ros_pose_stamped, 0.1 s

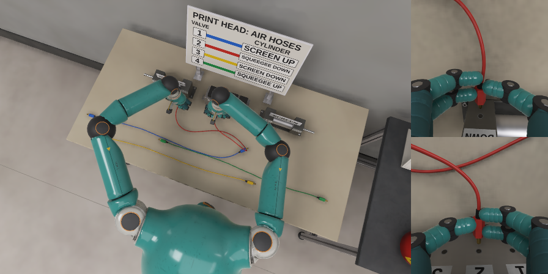R 578 7 36, 0 4 -100, 11 99 4, 4, tips 0 -12 130, 12 8 131, -12 10 131. L 600 184 38, 5 -7 -100, 23 97 -5, 2, tips 0 12 131, 12 -5 130, -12 -10 132. Base. Camera 171 -22 1238, 24 5 -97, 18 -98 -1
right_pose: {position: {x: 0.5783, y: 0.0074, z: 0.0363}, orientation: {x: -0.057, y: -0.998, z: -0.018, w: 0.000}}
right_gripper: {position: 0.0040}
right_thumb: {thumb_x: 0.0000, thumb_y: -0.0123, thumb_z: 0.1299}
right_index: {index_x: 0.0115, index_y: 0.0077, index_z: 0.1308}
right_middle: {middle_x: -0.0115, middle_y: 0.0098, middle_z: 0.1311}
left_pose: {position: {x: 0.5995, y: 0.1837, z: 0.0385}, orientation: {x: 0.116, y: 0.992, z: -0.030, w: 0.030}}
left_gripper: {position: 0.0022}
left_thumb: {thumb_x: 0.0000, thumb_y: 0.0120, thumb_z: 0.1308}
left_index: {index_x: 0.0115, index_y: -0.0047, index_z: 0.1300}
left_middle: {middle_x: -0.0115, middle_y: -0.0100, middle_z: 0.1319}
base: {forward: 0.0000, left: 0.0000, turn_left: 0.000}

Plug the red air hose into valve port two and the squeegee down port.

right_pose: {position: {x: 0.5887, y: 0.0062, z: 0.0373}, orientation: {x: -0.057, y: -0.998, z: -0.018, w: -0.001}}
right_gripper: {position: 0.0000}
right_thumb: {thumb_x: 0.0000, thumb_y: 0.0054, thumb_z: 0.1175}
right_index: {index_x: 0.0115, index_y: -0.0063, index_z: 0.1216}
right_middle: {middle_x: -0.0115, middle_y: -0.0063, middle_z: 0.1217}
left_pose: {position: {x: 0.6089, y: 0.1824, z: 0.0385}, orientation: {x: 0.115, y: 0.992, z: -0.030, w: 0.031}}
left_gripper: {position: 0.0000}
left_thumb: {thumb_x: 0.0000, thumb_y: -0.0029, thumb_z: 0.1199}
left_index: {index_x: 0.0115, index_y: 0.0042, index_z: 0.1240}
left_middle: {middle_x: -0.0115, middle_y: 0.0037, middle_z: 0.1245}
base: {forward: -0.0001, left: 0.0001, turn_left: 0.000}
